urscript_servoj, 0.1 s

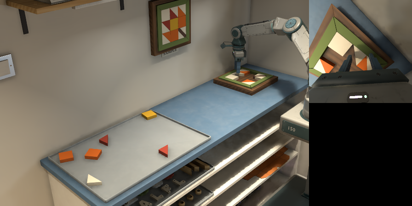R joints -45 -67 -128 60 -49 73 135, -195 -619 57, 0 0 -100, -70 -71 0, 53. Torso joints 444. Base. Camera 1602 623 918, -60 -66 -44, -72 69 -5
servoj([-0.7929, -1.1742, -2.2316, 1.0390, -0.8620, 1.2769, 2.3591])
rq_move(133)
set_torso([0.444])
set_base([0.000, 0.000, 0.0000])

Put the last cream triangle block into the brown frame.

servoj([-0.7872, -1.1140, -2.2130, 1.1405, -0.8515, 1.2641, 2.4051])
set_base([0.000, 0.000, 0.0001])
